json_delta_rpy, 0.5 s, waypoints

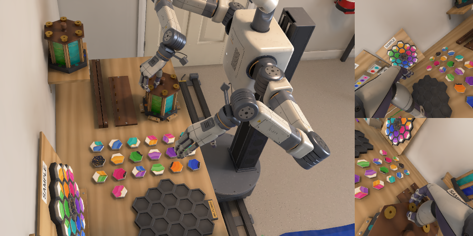R 495 66 163, 0 0 -100, 93 36 0, 19, tips 16 29 124, 24 63 125, 7 63 125, -10 43 56, -22 42 51. L 429 499 308, 0 0 -100, -100 0 0, 96, tips 15 12 123, 21 -106 124, 4 -106 125, -13 -107 122, -28 -104 102. Base. Camera 723 1140 1197, -22 -64 -74, -97 21 11

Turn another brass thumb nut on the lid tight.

{"right": {"position": {"x": 0.7, "y": 0.2, "z": 0.1}, "rotation": {"roll": -0.2, "pitch": -0.1, "yaw": -63.0}, "grip": 0.04, "thumb": {"thumb_x": 0.1, "thumb_y": 5.9, "thumb_z": -1.4}, "index": {"index_x": -0.2, "index_y": -3.3, "index_z": -1.0}, "middle": {"middle_x": -0.7, "middle_y": -3.4, "middle_z": -0.9}, "ring": {"ring_x": 0.0, "ring_y": 0.0, "ring_z": 1.0}, "little": {"little_x": 0.7, "little_y": -0.8, "little_z": 0.8}}, "left": {"position": {"x": 0.0, "y": 0.0, "z": -0.2}}}
